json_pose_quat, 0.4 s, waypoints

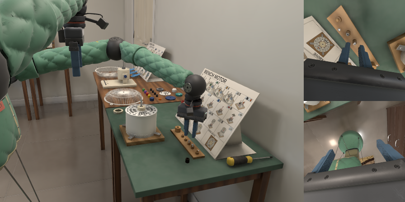R 454 -183 369, 0 0 -100, 0 -100 0, 110. L 875 -115 64, 0 0 -100, -74 67 0, 23. Camera 511 -947 540, 21 91 -35, 98 -22 3
{"right": {"position": [0.454, -0.183, 0.369], "rotation": [0.000, 1.000, 0.000, -0.001], "gripper": 0.110}, "left": {"position": [0.875, -0.115, 0.064], "rotation": [0.001, 0.404, -0.915, -0.001], "gripper": 0.023}}

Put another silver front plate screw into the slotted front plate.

{"right": {"position": [0.454, -0.183, 0.368], "rotation": [0.001, 1.000, 0.000, -0.001]}, "left": {"position": [0.876, -0.113, 0.038], "rotation": [0.000, 0.404, -0.915, -0.001]}}
